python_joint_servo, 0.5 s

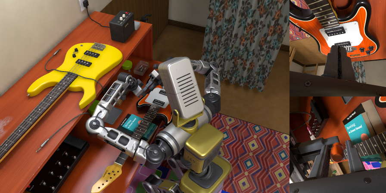R joints 77 58 -54 124 -72 61 -103, 384 -72 227, 20 78 -59, -8 -59 -80, 29. L joints 104 24 -81 98 -64 74 153, 390 -47 218, -6 -51 -86, 97 -22 6, 3. Torso joints 222. Base. Camera -418 699 1368, 50 -47 -73, -71 -71 -3
right.servo_j([1.345, 1.010, -0.940, 2.173, -1.264, 1.073, -1.805])
right.gripper.move(0.029)
left.servo_j([1.818, 0.425, -1.406, 1.716, -1.118, 1.286, 2.667])
left.gripper.move(0.003)
torso.move(0.222)
base.move(0.000, 0.000, 0.000)

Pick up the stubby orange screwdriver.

right.gripper.move(0.000)
left.gripper.move(0.024)
